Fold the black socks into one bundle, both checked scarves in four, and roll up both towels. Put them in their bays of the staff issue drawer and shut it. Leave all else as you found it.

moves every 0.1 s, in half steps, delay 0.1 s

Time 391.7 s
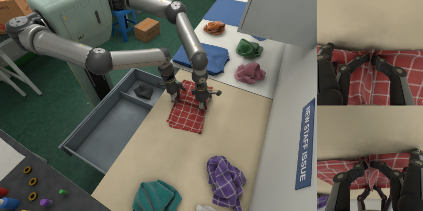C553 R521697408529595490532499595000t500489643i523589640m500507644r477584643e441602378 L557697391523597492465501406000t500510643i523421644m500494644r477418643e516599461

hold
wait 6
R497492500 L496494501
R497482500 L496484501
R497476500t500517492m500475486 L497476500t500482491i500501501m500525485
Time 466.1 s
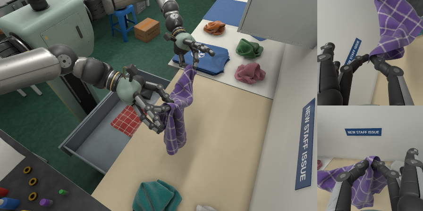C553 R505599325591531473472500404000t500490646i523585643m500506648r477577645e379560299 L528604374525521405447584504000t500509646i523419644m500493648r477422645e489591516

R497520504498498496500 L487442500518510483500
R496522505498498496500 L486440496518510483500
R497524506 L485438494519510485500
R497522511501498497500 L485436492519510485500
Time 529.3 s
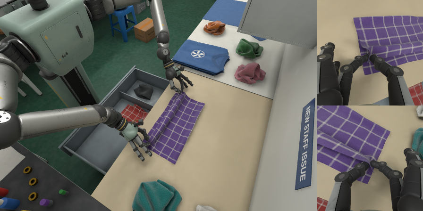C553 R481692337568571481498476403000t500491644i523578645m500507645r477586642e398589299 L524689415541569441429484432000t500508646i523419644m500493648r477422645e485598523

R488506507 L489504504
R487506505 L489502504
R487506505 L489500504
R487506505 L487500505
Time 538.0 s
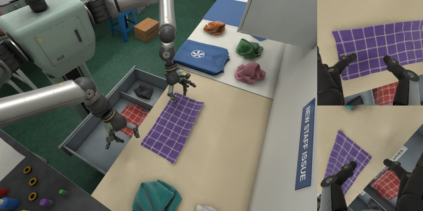C553 R463672334535593484406533487059t500461645i523603629m500538647r477602630e385580299 L522672390528587459433488427059t500539645i523398629m500462647r477401632e504584490

R515494516513534500500 L506496488505496503500
R515494516514536502500 L506496488505494503500
R516494518514536502500e532496521 L506496488505496503500
R515496519512536503500e534492524 L504496486505496503500
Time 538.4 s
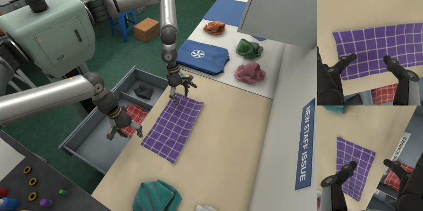C553 R466671337529594485406531516059t500461645i523603629m500538647r477602630e391581303 L524671387527589464435489424059t500539645i523398629m500462647r477401632e505583484

R515496519512534503500e531490524 L506496485505496503500
R515496519514534502500e526482523 L506496485505496503500
R514498517512534499500e523490520 L505498483505496503500
R515500519510536497500e524504517 L506498482507496502500
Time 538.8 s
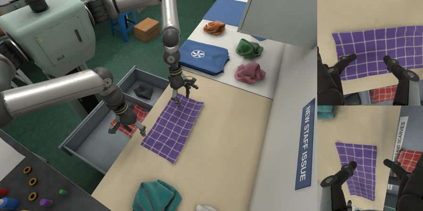C553 R470671341523596487414526543059t500461645i523603629m500538647r477602630e398578308 L526671384525592468438490422059t500539645i523398629m500462647r477401632e505581478

R513500520509536495500e521512514 L508498481507496502500
R513502520509536495500e521514514 L507500479505496503500
R514502522509534495500e518510514 L507502479504496502500
R516502523511534494500e519498518 L507504479504496502500
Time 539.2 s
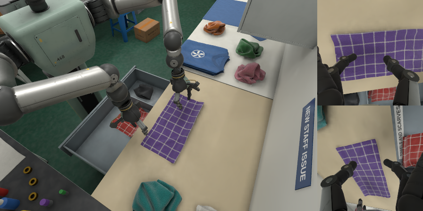C553 R473671345522597488430524567059t500461645i523603629m500538647r477602630e402579311 L528671380523593473441492420059t500539645i523398629m500462647r477401632e506580470

R516502523509534495500e523494523 L507504479505496503500
R516502523509534495500e520498520 L506504478505496503500
R516504523509534495500 L506506478505496503500
R514506524510534497500 L504506476505496503500
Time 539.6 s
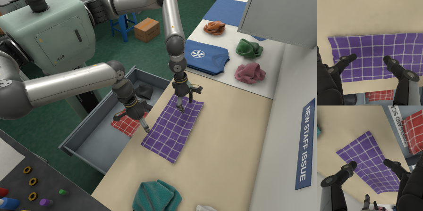C553 R478672350522597489451521584059t500461645i523603629m500538647r477602630e407578315 L530673375522595477443493418059t500539645i523398629m500462647r477401632e505581462

R516506523510534497500 L504506476506496501500
R517506525509536495500 L503506478506496501500
R517506528509536495500 L502506480505496503500
R518506529509534495500e521506524 L502508480505496503500
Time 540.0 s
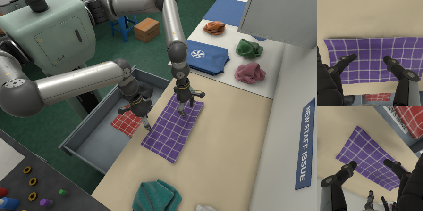C553 R482674356522597490475515596059t500461645i523603629m500538647r477602630e411582319 L531675370520596482446496416059t500539645i523398629m500462647r477401632e504581453

R518508529508532494500e522496528 L500510480504498502500
R519510528508532494500e522502528 L498510481504498502500
R518514529506530495500 L498512481504496502500
R521516530506530495500 L500516480504496502500
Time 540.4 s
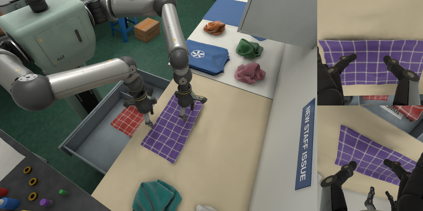C553 R486676362522597490501510599059t500461645i523603629m500538647r477602630e416582325 L531677366518597486448497415059t500539645i523398629m500462647r477401632e503583445

R521520530505530493500 L498518481504496502500
R520524532505530493500 L498518481504496502500
R520528535506530495500 L496520482505498503500
R522528534508530494500 L496522482505498503500
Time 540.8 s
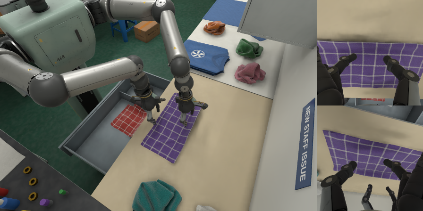C553 R491681369524597489524506597059t500461645i523603629m500538647r477602630e421588331 L532681362517598490450499413059t500539645i523398629m500462647r477401632e501586437

R522528531508530494500 L496524482504496502500
R519528531506528495500 L495524484504496502500
R510516520502516496500 L495512491
R502506509500506497500
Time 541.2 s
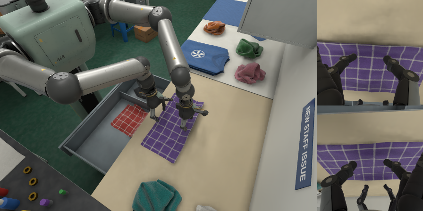C553 R497687376524596488545499589059t500461645i523603629m500538647r477602630e426594339 L531687358514599494452501412059t500539645i523398629m500462647r477401632e497590429

hold
hold
R496506501 L499506498
R497514505 L500514497
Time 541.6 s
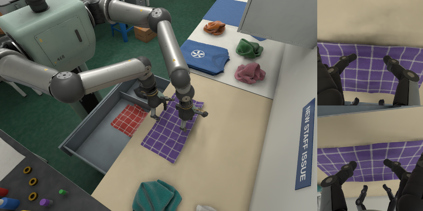C553 R497688377525596488548499588059t500461645i523603629m500538647r477602630e426595340 L531687358514599494453501412059t500539645i523398629m500462647r477401632e497590428

R496518508 L499518496
R496518508 L499518496
R493518508 L500518497
R495516507 L500516497
